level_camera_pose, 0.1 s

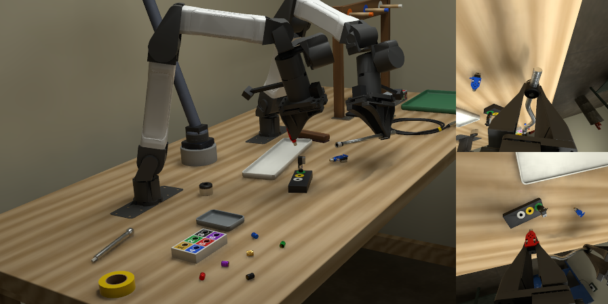R 127 412 1452, 27 95 14, 36 -23 90, 10. L 363 459 1562, -4 91 -42, 61 -31 -73, 23. Camera 544, -2 29 96, 100 7 0
R532603613527595514536477590010 L591615640496591458561469427023

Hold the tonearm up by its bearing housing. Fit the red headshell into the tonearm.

R529599613540590520540464584000 L589612637499582443554453431013
